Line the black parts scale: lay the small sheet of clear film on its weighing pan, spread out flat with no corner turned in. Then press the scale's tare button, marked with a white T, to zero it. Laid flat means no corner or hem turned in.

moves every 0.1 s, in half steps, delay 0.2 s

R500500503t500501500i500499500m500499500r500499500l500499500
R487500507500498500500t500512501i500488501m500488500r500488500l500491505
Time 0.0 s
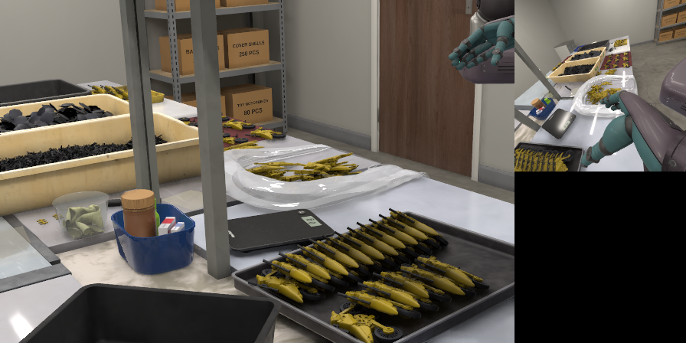C516 R612555645434563460451504587096t515488623i521606624m504606625r487607622l472604602e646452691

R466500510501494499500t500512501i500486501l500492504
R434500517503490497500t500509501i500489500m500488500r500489500
R404502523506486495500t500506500m500495500l501495502
R383504530509482495500t500502500i500499500m500501500r500496500l500498501
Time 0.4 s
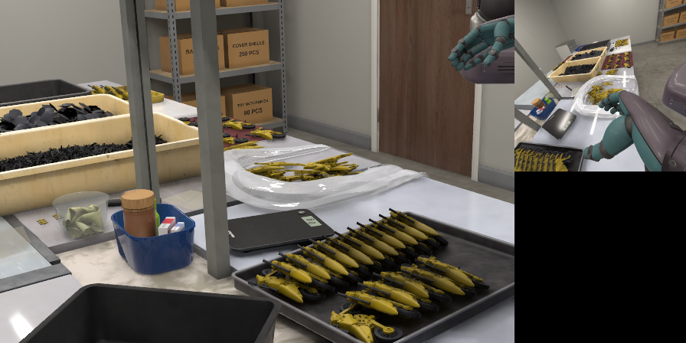C516 R609555645434563459450504586080t515499624i521593625m504595625r487595622l472595607e645452692

R370504530509478495500t500511501i500495501m500498500
R366504535509478495500t500502500i500499500m500499500
R364504533509478495500t500509500i500495500m500496500
R364504533509478495500t500496500i500502500m500499500
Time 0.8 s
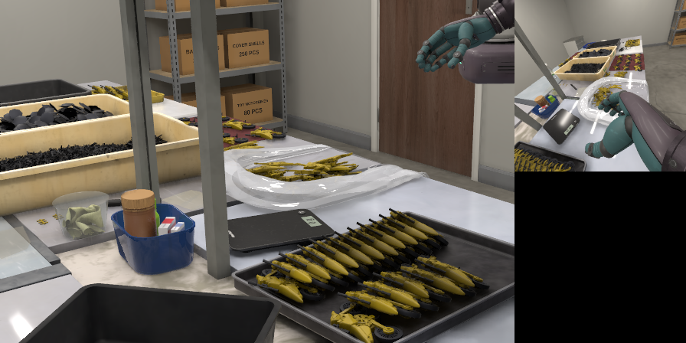C516 R590556649441567455441502581068t515507625i521588626m504592625r488591622l472592608e641450698

R364504533509478495500t500496500m500499500
R363504534509478495500i500503500
R363504534509478495500
R363504534509478495500
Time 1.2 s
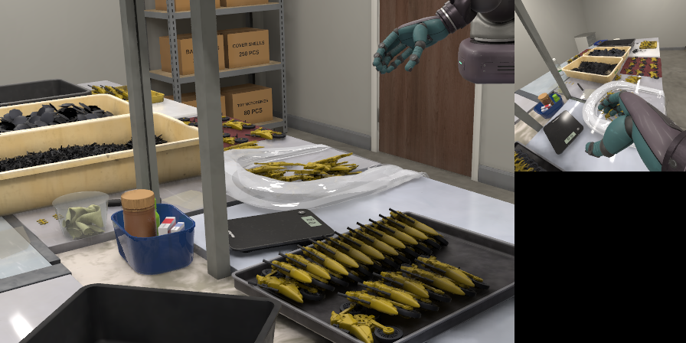C516 R568557654449571452432500573070t515505625i521589626m504590625r488590622l472592608e636449703

R364504533507478493500
R363504532507478493500
R363504532509478495500e450522484
R361504533509476495500e452528468
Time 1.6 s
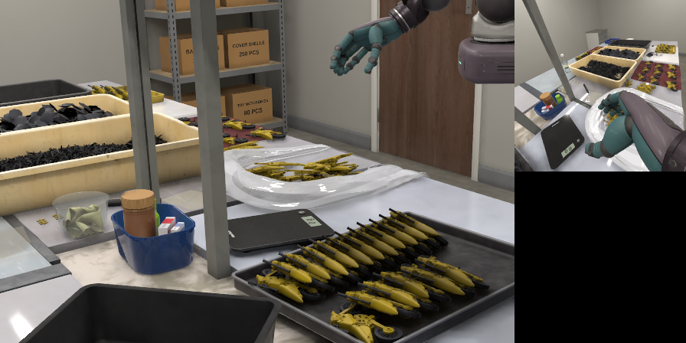C516 R546558658458575449423500564071t515504625i521590626m504590625r488590622l472592608e629450705

R363504532509474495500e451534458
R363504532510474493500e442540455
R363504532512476495500e432548462
R363506532512482495500
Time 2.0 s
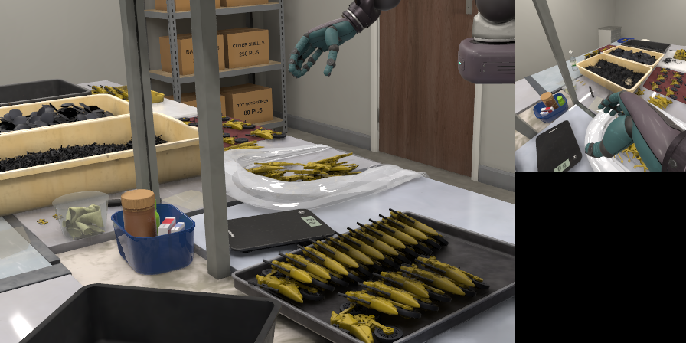C516 R524559663468579448415500553071t515504625i521590626m504590625r488590622l472592608e621454701

R366508532512490495500
R367508530512496495500
R367508527510500496500
R367508527510500496500
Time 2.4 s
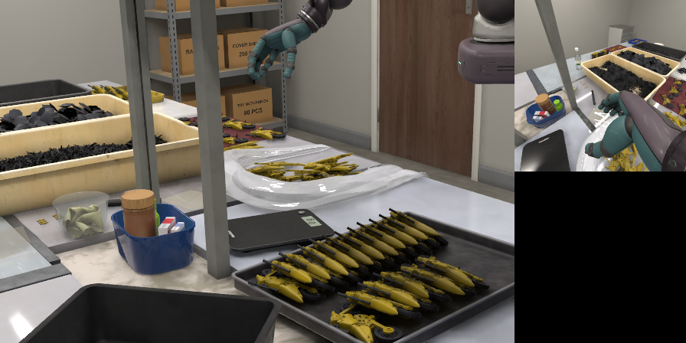C516 R502561668476583450410500544071t515504625i521590626m504590625r488590622l472592608e609462695

R366510529510500496500
R369510529512500495500
R370510528512500495500
R386510524512500495500
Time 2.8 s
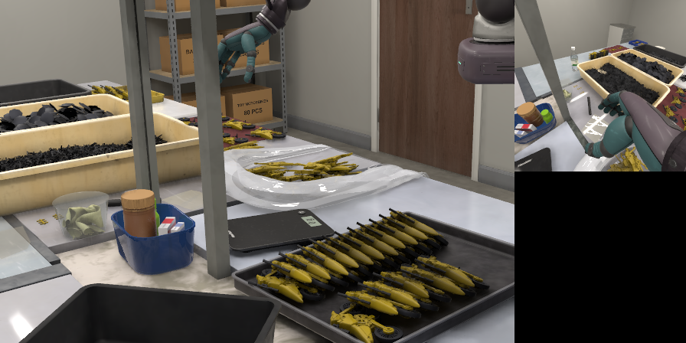C516 R480563672479587455410500544071t515504625i521590626m504590625r488590622l472592608e597476687

R403510522509500497500
R434506514507500499500
hold
hold
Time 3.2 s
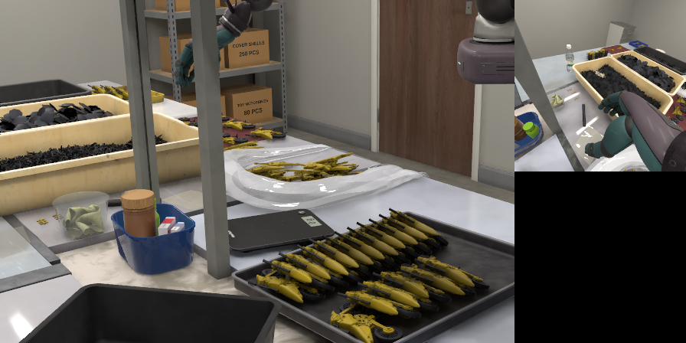C516 R461565676482590461410501544071t515504625i521590626m504590625r488590622l472592608e584495686

hold
R503498503
hold
hold
hold
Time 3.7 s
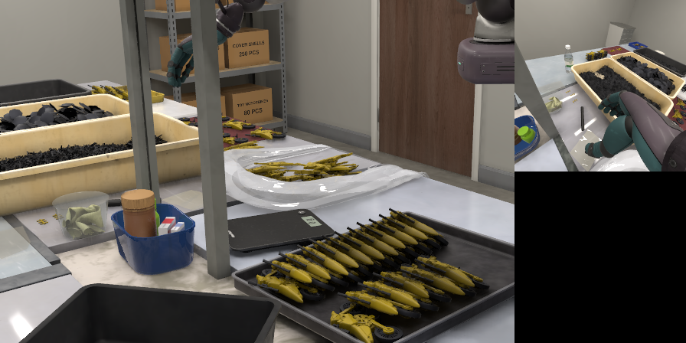C516 R458565676481591462410500544071t515504625i521590626m504590625r488590622l472592608e580500688

hold
R506496503
hold
hold
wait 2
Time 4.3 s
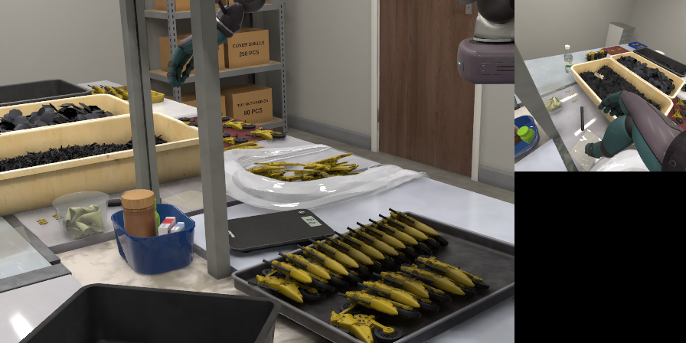C516 R458565677481591462410500544071t515504625i521590626m504590625r488590622l472592608e580499688

R503500503
R503508503e497512506
R503520503e497524506
R503536503e497540503
R501546501e497552500
R501560501e497560500
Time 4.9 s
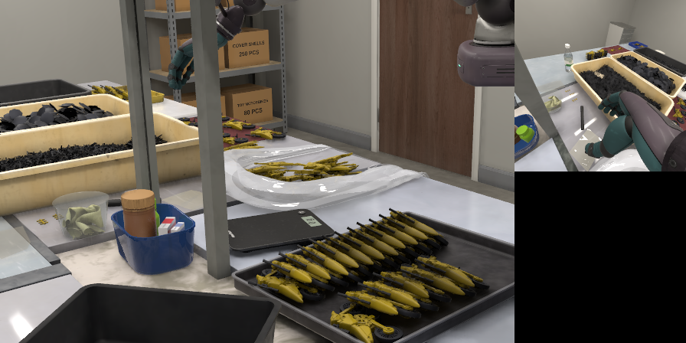C516 R458567677481591462410500544071t515504625i521590626m504590625r488590622l472592608e580500688

R503562500e497562500
R504562502e497562500
R503556503e497560500
R504552502e497558500
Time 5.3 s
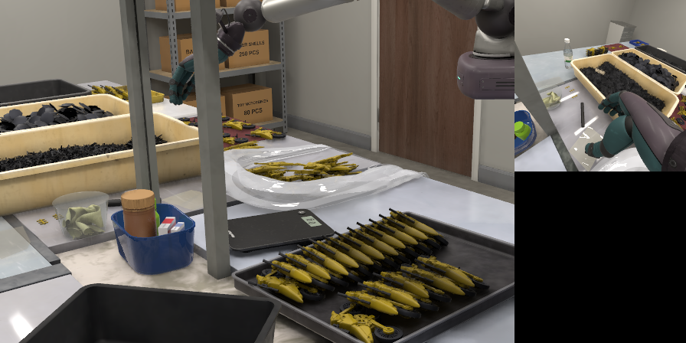C516 R458577677481591462410500544071t515504625i521590626m504590625r488590622l472592608e580509688

R503550503e497558500
R504550502e499558501
R503554503e497560500
R503552500e497558500
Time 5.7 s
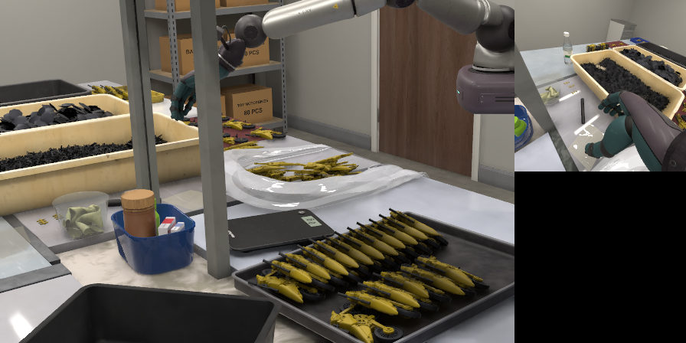C516 R458586677481591462410500544071t515504625i521590626m504590625r488590622l472592608e580518688

R501550501e497556500
R503546500e499554501
R503548503e499556501
R503552503e499558501
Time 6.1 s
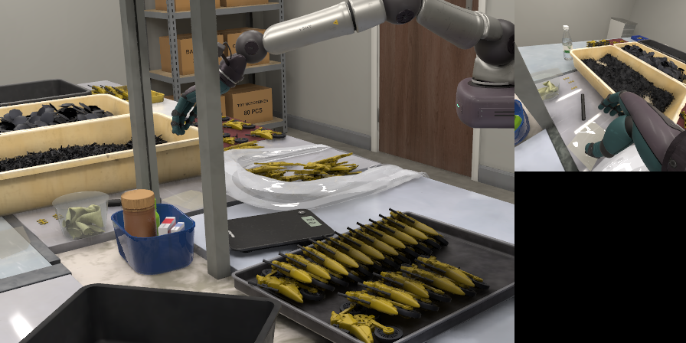C516 R458595677481591462410500544071t515504625i521590626m504590625r488590622l472592608e580527688

R503552503e499558501
R501552501e497560500
R503552500e499558499
R503550500e499556499
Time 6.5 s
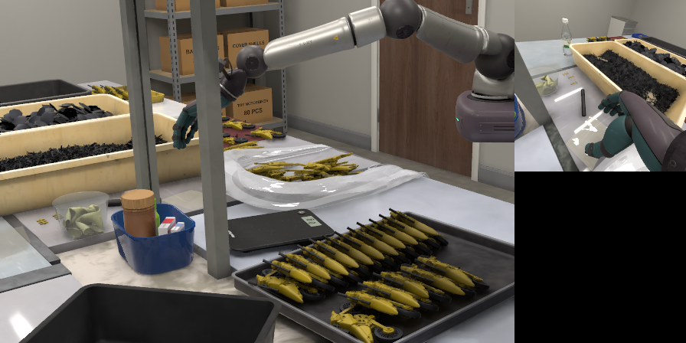C516 R458604677481591462410500544071t515504625i521590626m504590625r488590622l472592608e580535688

R503546500e500554500
R503538503e501552501
R503528503e501542501
Re500526500
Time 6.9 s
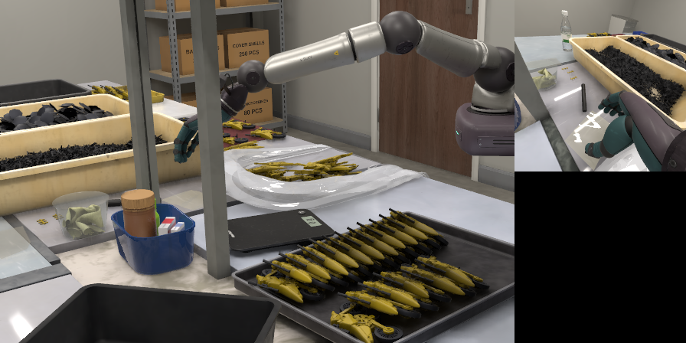C516 R458612677481591462410500544071t515504625i521590626m504590625r488590622l472592608e580544688

hold
hold
hold
hold
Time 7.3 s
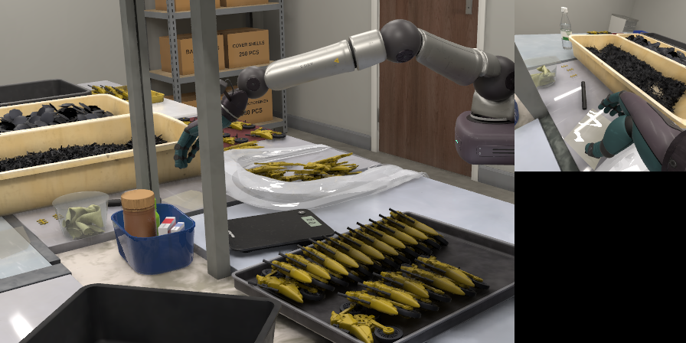C516 R458615677481591462410500544071t515504625i521590626m504590625r488590622l472592608e580549688

hold
R497516500507504496500
R492532500516506494500
R487552498526508490500
R485560498530508488500
R489566497529508490500
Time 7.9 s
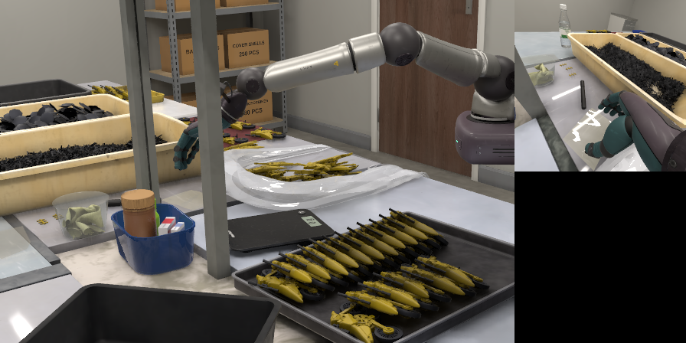C516 R457617677482592465411500545071t515504625i521590626m504590625r488590622l472592608e580552687

R492568500522506491500
R497558500
R499546501
R501532501
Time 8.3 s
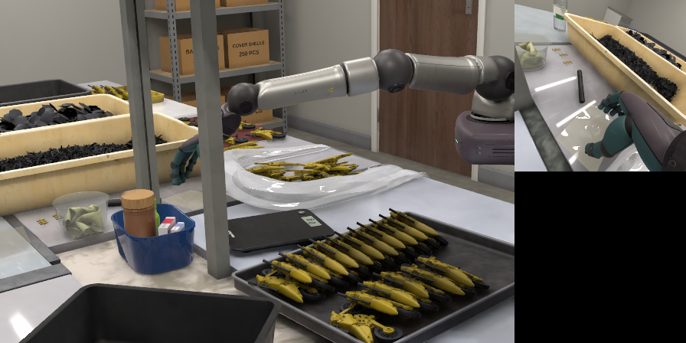C516 R455628677487597481413498549071t515504625i521590626m504590625r488590622l472592608e575567687

R503522503
R504514502
Rt500502500i500499500m500499500r500494500l500494501
Rt500503500
